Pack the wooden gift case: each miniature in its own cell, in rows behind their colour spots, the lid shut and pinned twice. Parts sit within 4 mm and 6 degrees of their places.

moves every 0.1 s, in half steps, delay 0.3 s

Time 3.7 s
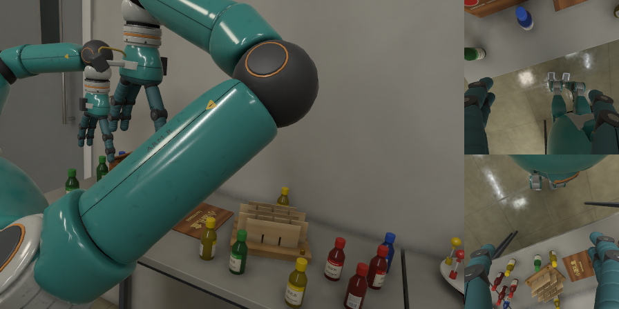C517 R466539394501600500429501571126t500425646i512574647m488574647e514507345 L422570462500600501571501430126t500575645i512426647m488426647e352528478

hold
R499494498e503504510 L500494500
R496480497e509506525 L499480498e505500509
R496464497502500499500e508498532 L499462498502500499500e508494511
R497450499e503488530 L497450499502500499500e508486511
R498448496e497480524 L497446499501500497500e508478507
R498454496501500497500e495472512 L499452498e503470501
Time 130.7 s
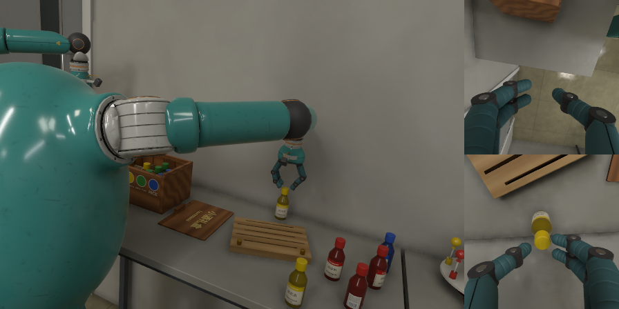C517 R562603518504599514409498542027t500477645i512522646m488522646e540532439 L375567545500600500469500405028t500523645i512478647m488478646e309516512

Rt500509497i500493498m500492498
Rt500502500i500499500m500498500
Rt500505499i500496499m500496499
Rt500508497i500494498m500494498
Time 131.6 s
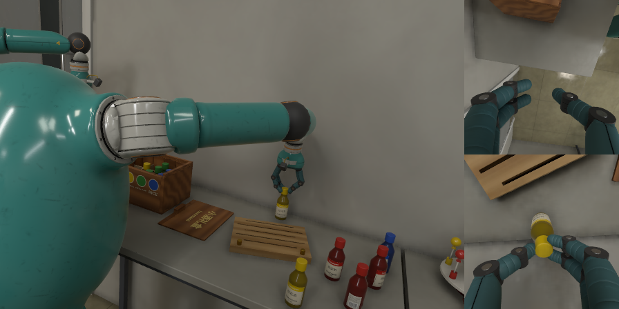C517 R561605518504599514409498542012t500486643i512515645m488515645e539533439 L375567545500600500469500405028t500523645i512478647m488478646e309516512

R443416513500496500500t500511496i500490497
R420430519500494500500e489458507
R407450523498494501500e485464514
R399462525499494502500e483474521
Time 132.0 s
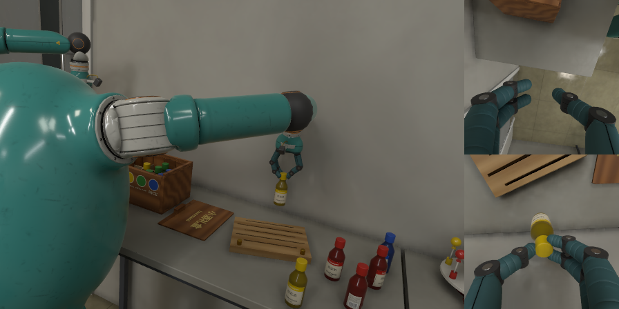C517 R555589519504599515408498540011t500486644i512515645m488514645e539525438 L375567545500600500469500405028t500523645i512478647m488478646e309516512

R397472524499494502500t500512495m500490497e482482526
R397466525501494502500e479480528
R397470525500494500500e474482536
R395470526498494501500e469482539
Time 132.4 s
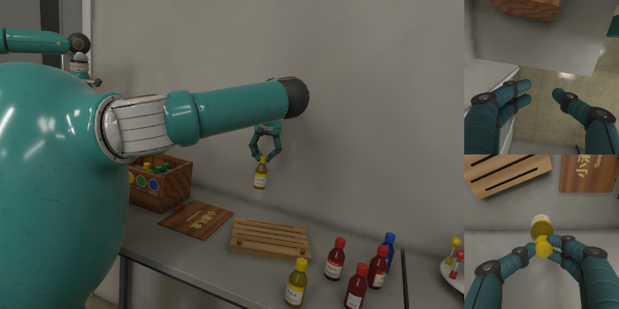C517 R534580524503599514407498536011t500486644i512515645m488514645e536519442 L375567545500600500469500405028t500523645i512478647m488478646e309516512

R395468526499492502500e465480540
R395468526501492502500
R397468524501494502500
R397470524499494502500
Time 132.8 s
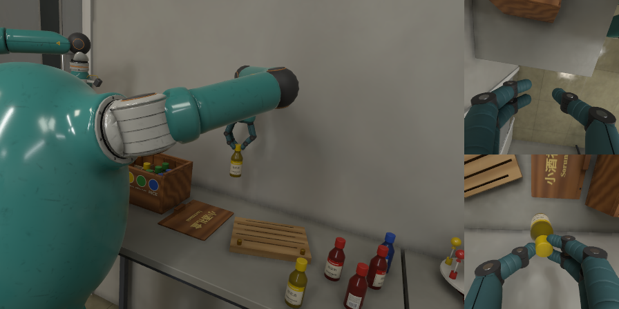C517 R514574529502599513405498532011t500486644i512515645m488514646e531516448 L375567545500600500469500405028t500523645i512478647m488478646e309516512

R397468525498494501500
R397468525500492500500e442478545
R397470524501492502500e439476541
R397470524501494502500
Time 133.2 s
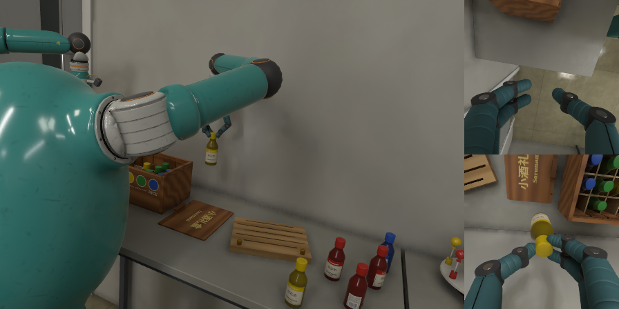C517 R489567535501599513404497527011t500486644i512515645m488514646e519512460 L375567545500600500469500405028t500523645i512478647m488478646e309516512

R397470524500494500500
R397470524500494500500
R397478524501494502500
R402492522501494502500e420494534
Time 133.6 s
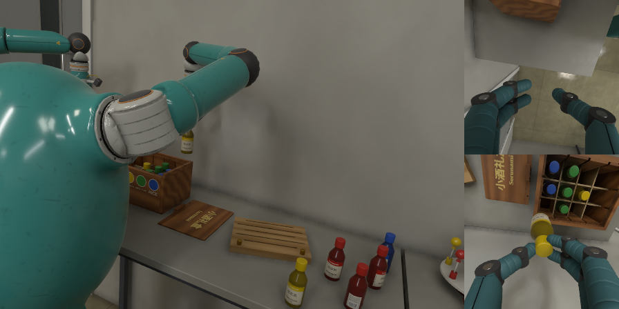C517 R470561540500599513403497523011t500486644i512515645m488514646e509509467 L375567545500600500469500405028t500523645i512478647m488478646e309516512

R424522518500494500500
R447548512
R475554507
R494542502
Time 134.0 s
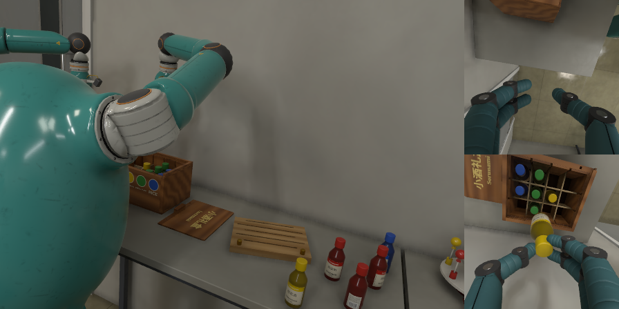C517 R449558545499599513402497518011t500486644i512515645m488514646e492507475 L375567545500600500469500405028t500523645i512478647m488478646e309516512

R500522500
hold
hold
hold
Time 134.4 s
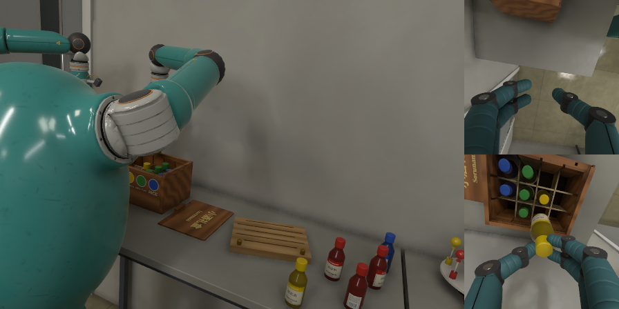C517 R444569546499599513402497517011t500486644i512515645m488514646e488513478 L375567545500600500469500405028t500523645i512478647m488478646e309516512

R501516502501500502500
R501532502501500504500
R501546502
R502554499
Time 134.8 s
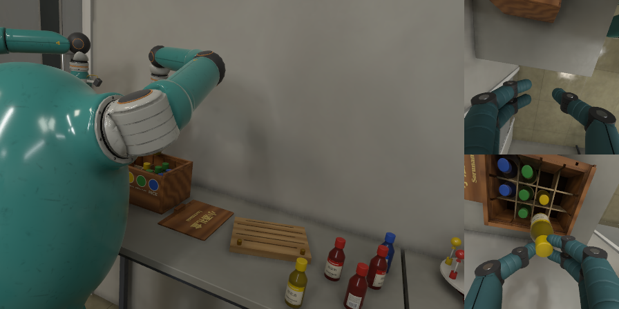C517 R444570546498599513402496517011t500486644i512515645m488514646e488513478 L375567545500600500469500405028t500523645i512478647m488478646e309516512

R500560500e505526505
R500564500e503526505
R498574501i500489496m500489496e502534506
R500582500e502542506
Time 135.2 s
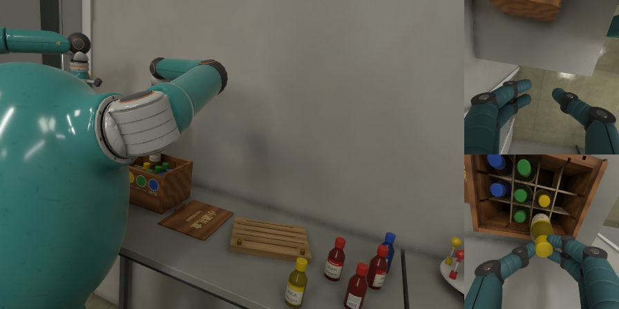C517 R444581546497599513402495517011t500486644i512515645m488514646e490519479 L375567545500600500469500405028t500523645i512478647m488478646e309516512

R500572500
R500556500
R500542500
R500530500502500499500
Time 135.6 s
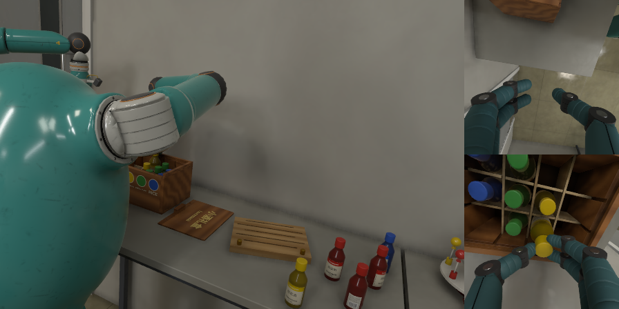C517 R444596546497599513402495517011t500486644i512514645m488514646e490525480 L375567545500600500469500405028t500523645i512478647m488478646e309516512

R500514500
hold
hold
R500502500t500510496i500492497m500492497
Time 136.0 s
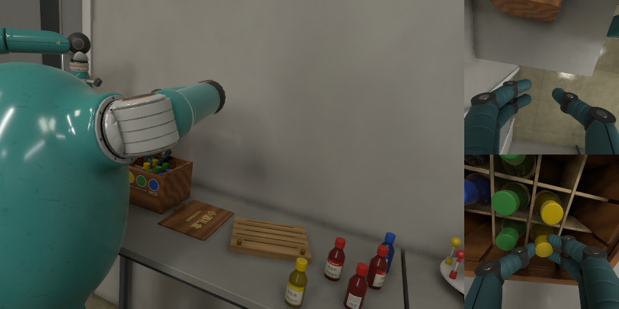C517 R444604546497599514402495517011t500486644i512514645m488514646e490531481 L375567545500600500469500405028t500523645i512478647m488478646e309516512

Rt500503499i500497499m500497499
R502498499t500499500i500501500m500501500
R502480499t500498500i500501500m500501500
R503458497t500500499
R518436481500502500500t500499500i500501500m500501500
R534430458498504501500t500495500i500504500m500506500e552446471
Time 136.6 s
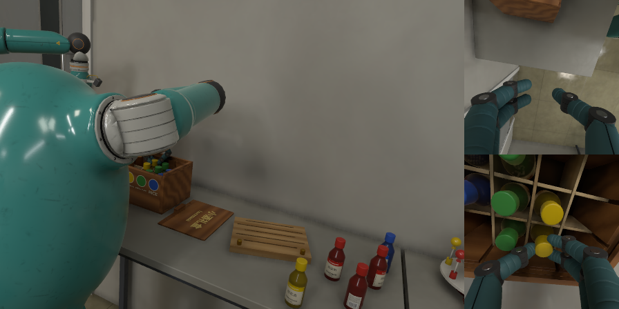C517 R444604546497599514402495517013t500484644i512516646m488515646e490531481 L375567545500600500469500405028t500523645i512478647m488478646e309516512

R551446437499506502500t500494501i500505500e576448459
R566470422499508502500t500494501i500505500m500505500e589462447
R572492414497510503500i500503501m500503501e592478442
R572494414497510503500i500502501e586482435
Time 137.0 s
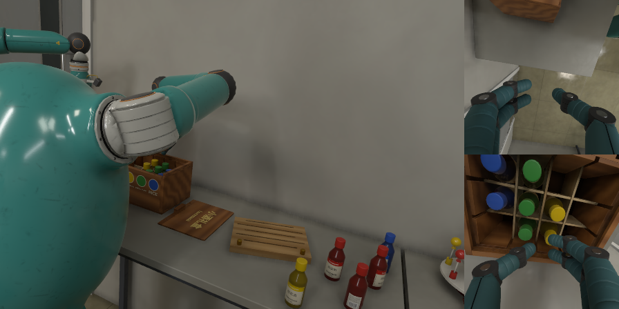C517 R449591540497599514402495519018t500482644i512518646m488518646e496523478 L375567545500600500469500405028t500523645i512478647m488478646e309516512

R572500414496510501500e581488431
R572498414496510501500e575488424
R572502412496510501500e569490419
R574502412497510503500e565492412
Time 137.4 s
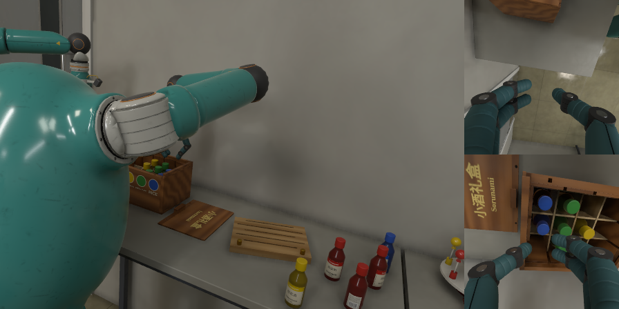C517 R466588519496599513404493527027t500478645i512522646m488522647e520516461 L375567545500600500469500405028t500523645i512478647m488478646e309516512

R574500414497510503500e558492408
R572500414496510501500
R572500414496508501500
R572500412496508501500
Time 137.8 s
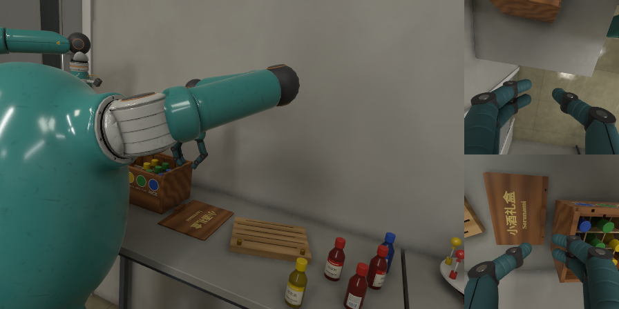C517 R481589500495599511406492534027t500478645i512522647m488522647e534514442 L375567545500600500469500405028t500523645i512478647m488478646e309516512

R574500412496510501500
R574500414498510501500
R574500412499510502500
R574498412497510503500
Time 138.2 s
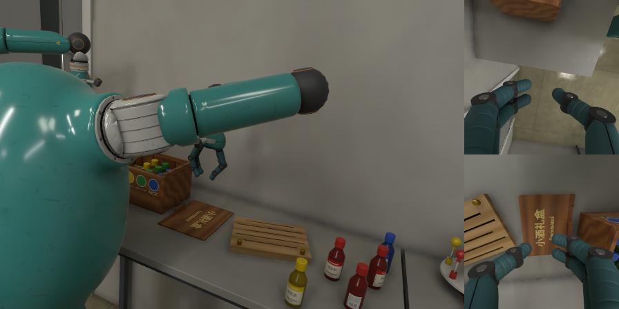C517 R497589482495599510409492541027t500478645i512522647m488522647e543514418 L375567545500600500469500405028t500523645i512478647m488478646e309516512

R574500412496510501500
R574500412496508501500
R572500412496508501500
R574500412496510501500
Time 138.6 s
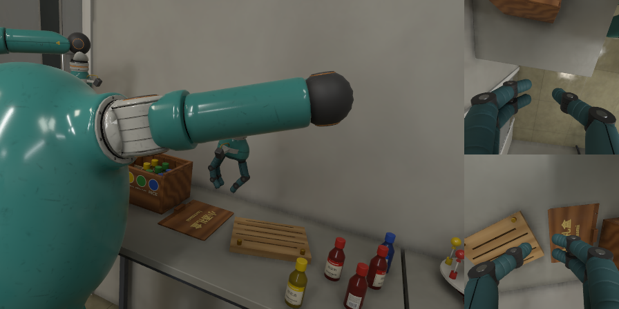C517 R512588463494599509413490548027t500478645i512522647m488522647e543514390 L375567545500600500469500405028t500523645i512478647m488478646e309516512

R574500412498510501500
R573500410498510501500e453504409
R571500411496510501500
R572498412496510501500
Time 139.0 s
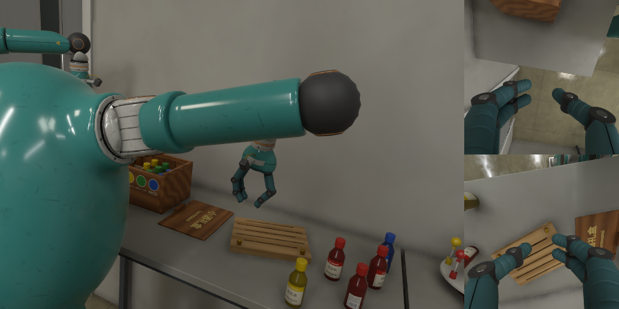C517 R528588444493599508416490553027t500478645i512522647m488522647e535513367 L375567545500600500469500405028t500523645i512478647m488478646e309516512

R571500411496510501500
R570502413498508501500
R562518423498508501500e471504468
R552532438498506501500e485506483
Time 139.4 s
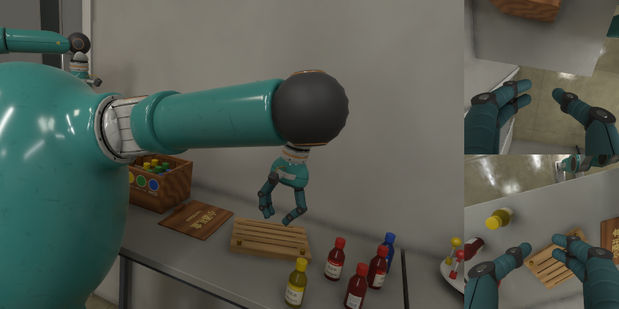C517 R541588428493599507420490559027t500478645i512522647m488522647e528513355 L375567545500600500469500405028t500523645i512478647m488478646e309516512

R532540465498504501500
R513538486
R501524498
hold
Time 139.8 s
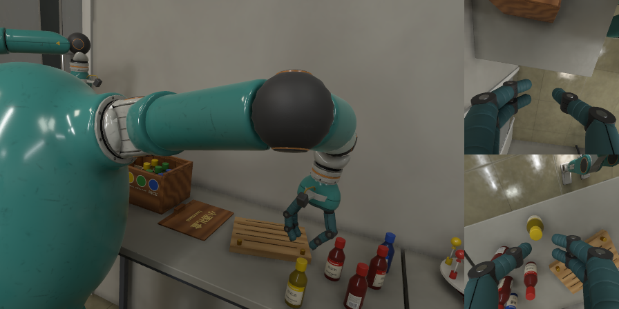C517 R553594412492599507423489563027t500478645i512522647m488522647e521514348 L375567545500600500469500405028t500523645i512478647m488478646e309516512

hold
hold
R499514502
R499528504
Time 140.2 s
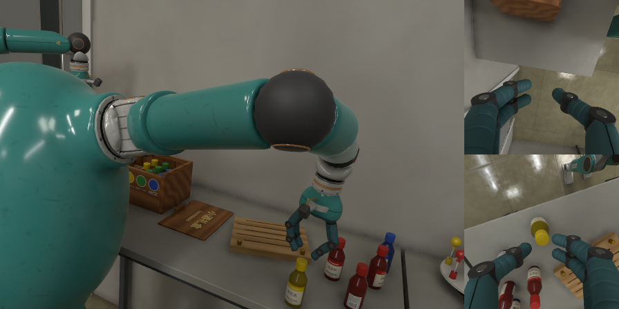C517 R554597412492599507423490563027t500478645i512522647m488522647e522514348 L375567545500600500469500405028t500523645i512478647m488478646e309516512

R499532504
R501528502t500502501i500497500m500497500
R499526498t500503499i500497499m500496499
R500522500t500502500i500497500m500498500
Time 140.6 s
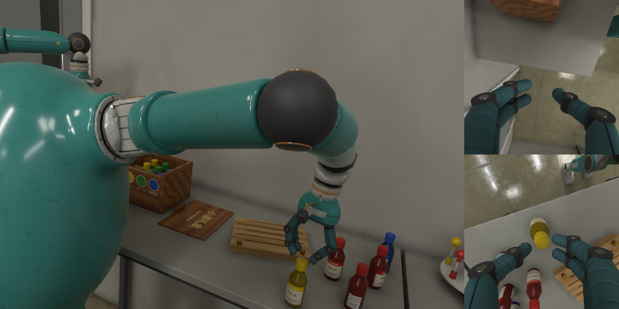C517 R553601412492599507423490563027t500478645i512522647m488522647e523514349 L375567545500600500469500405028t500523645i512478647m488478646e309516512

R500514500t500505499i500496499m500495499
Rt500499500i500501500m500499500
Rt500499500i500500501m500501500
Rt500502501i500497501m500497501
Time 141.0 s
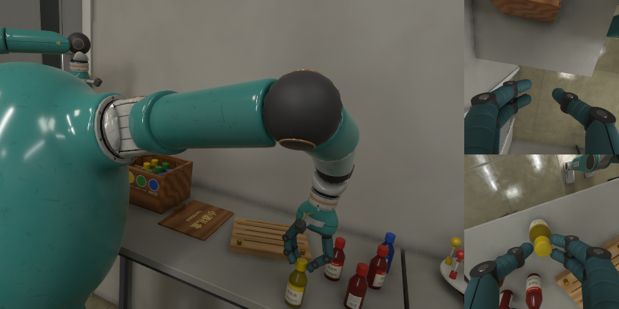C517 R553606413492599507424490564022t500480645i512519646m488519647e525514351 L375567545500600500469500405028t500523645i512478647m488478646e309516512

Rm500496500
Ri500494500m500495500
Rt500505500i500494500m500494500
Rt500501500i500494500m500499500
Rt500503499i500497499m500497499
